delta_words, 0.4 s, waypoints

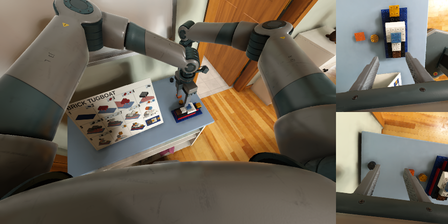R 93 576 625, 0 100 0, 38 0 -93, 60. L 80 560 392, -1 100 2, 44 2 -90, 68. Base. Head -5 61. Camera 718, 0 87 49, 100 0 0

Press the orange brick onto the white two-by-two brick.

R left 11 down 65 near 76 ccw 3 close 4 L left 128 up 98 near 8 tipaway 2 ccw 12 tipleft 1 B500500500
